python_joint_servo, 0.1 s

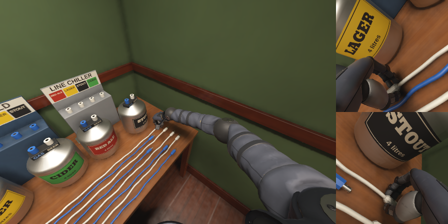R joints 63 18 -86 48 65 -29 -2, 712 -121 16, 13 -9 -99, 81 59 5, 13, tips 15 32 124, 24 60 125, 6 60 125, -9 40 58, -21 40 53. L joints -49 37 22 120 0 -56 49, 270 520 17, -7 24 -97, -83 -55 -8, 12, tips 15 -33 124, 24 -59 126, 7 -60 125, -10 -41 57, -21 -40 52. Torso joints 705. Base. Camera 130 -22 682, 71 -20 -68, -27 -96 0
right.servo_j([1.094, 0.319, -1.497, 0.829, 1.136, -0.503, -0.033])
right.gripper.move(0.013)
right.move_thumb(0.015, 0.032, 0.124)
right.move_index(0.024, 0.060, 0.125)
right.move_middle(0.006, 0.060, 0.125)
right.move_ring(-0.009, 0.040, 0.058)
right.move_little(-0.021, 0.040, 0.053)
left.servo_j([-0.848, 0.645, 0.379, 2.102, 0.003, -0.979, 0.855])
left.gripper.move(0.012)
left.move_thumb(0.015, -0.033, 0.124)
left.move_index(0.024, -0.059, 0.126)
left.move_middle(0.007, -0.060, 0.125)
left.move_ring(-0.010, -0.041, 0.057)
left.move_little(-0.021, -0.040, 0.052)
torso.move(0.705)
base.move(0.000, 0.000, 0.000)

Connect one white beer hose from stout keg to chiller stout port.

right.servo_j([1.093, 0.322, -1.496, 0.834, 1.130, -0.502, -0.023])
right.gripper.move(0.000)
right.move_thumb(0.016, 0.046, 0.120)
right.move_index(0.022, 0.053, 0.123)
right.move_middle(0.006, 0.053, 0.123)
right.move_ring(-0.010, 0.041, 0.057)
right.move_little(-0.021, 0.041, 0.052)
left.servo_j([-0.848, 0.647, 0.380, 2.108, 0.006, -0.986, 0.854])
left.gripper.move(0.000)
left.move_thumb(0.016, -0.046, 0.120)
left.move_index(0.023, -0.052, 0.123)
left.move_middle(0.006, -0.054, 0.122)
left.move_ring(-0.011, -0.042, 0.056)
left.move_little(-0.021, -0.041, 0.051)
